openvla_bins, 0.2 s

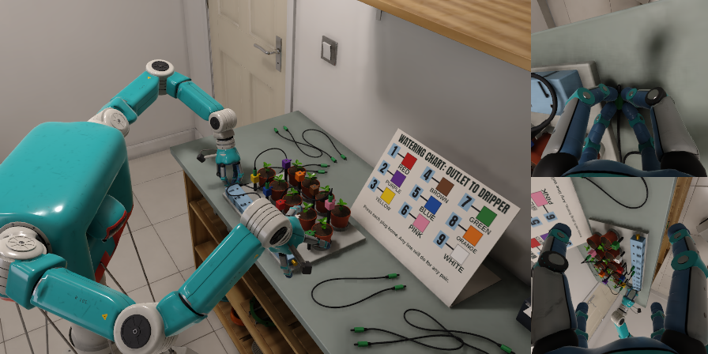R 62 140 1088, 29 27 92, -94 -9 33, 126, tips 0 -73 123, 72 0 123, 0 72 123, -72 0 123. L -114 22 1643, 10 94 32, -90 -5 44, 13, tips 0 12 123, 12 0 122, 0 -14 122, -14 0 122. Base. Camera 1003, 0 -81 -59

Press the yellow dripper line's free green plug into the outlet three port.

128 128 128 128 128 128 255 128 128 128 128 128 128 128 128 128 128 128 128 127 124 133 129 128 127 0 128 128 128 128 128 128 128 129 128 128 128 128 128 128 128
